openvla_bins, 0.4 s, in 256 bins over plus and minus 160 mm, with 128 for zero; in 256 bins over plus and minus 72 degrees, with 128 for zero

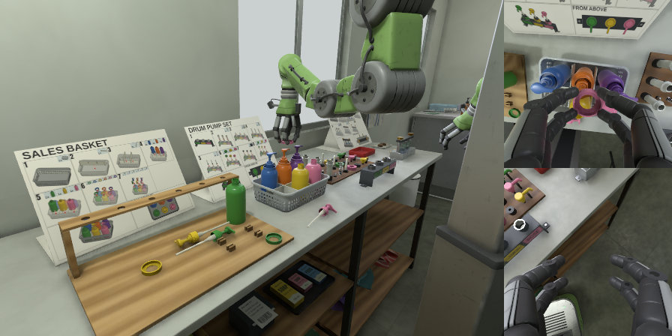R 821 -97 1111, 2 69 72, 100 1 -3, 64, tips 19 -40 146, 18 40 146, -18 40 146, -18 -40 146. L 132 -108 1032, -1 95 31, 65 -23 73, 25, tips 19 20 146, 18 -21 146, -18 -24 147, -18 23 146. Base. Camera 1276, 0 -95 -31

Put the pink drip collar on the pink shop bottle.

128 128 128 128 128 128 132 128 128 128 128 128 128 128 128 128 128 128 128 191 156 132 128 135 131 19 128 128 128 128 128 128 128 128 128 128 128 128 128 128 128
